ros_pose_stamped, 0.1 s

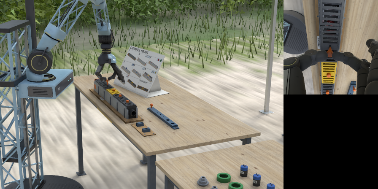R 344 410 128, 1 1 -100, 85 52 1, 9, tips 0 -19 158, 30 95 176, 0 13 160, -30 95 176. Base. Camera 990 -2409 925, -14 94 -30, 99 15 0
pose: {position: {x: 0.3437, y: 0.4100, z: 0.1281}, orientation: {x: 0.490, y: 0.872, z: 0.005, w: 0.003}}
gripper: {position: 0.0091}
thumb: {thumb_x: 0.0000, thumb_y: -0.0193, thumb_z: 0.1582}
index: {index_x: 0.0303, index_y: 0.0951, index_z: 0.1758}
middle: {middle_x: 0.0000, middle_y: 0.0131, middle_z: 0.1597}
ring: {ring_x: -0.0303, ring_y: 0.0954, ring_z: 0.1764}
base: {forward: 0.0000, left: 0.0000, turn_left: 0.000}

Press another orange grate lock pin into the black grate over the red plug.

pose: {position: {x: 0.3443, y: 0.4097, z: 0.1283}, orientation: {x: 0.490, y: 0.871, z: 0.005, w: 0.002}}
gripper: {position: 0.0000}
thumb: {thumb_x: 0.0000, thumb_y: -0.0135, thumb_z: 0.1551}
index: {index_x: 0.0303, index_y: 0.0961, index_z: 0.1756}
middle: {middle_x: 0.0000, middle_y: 0.0050, middle_z: 0.1556}
ring: {ring_x: -0.0303, ring_y: 0.0953, ring_z: 0.1765}
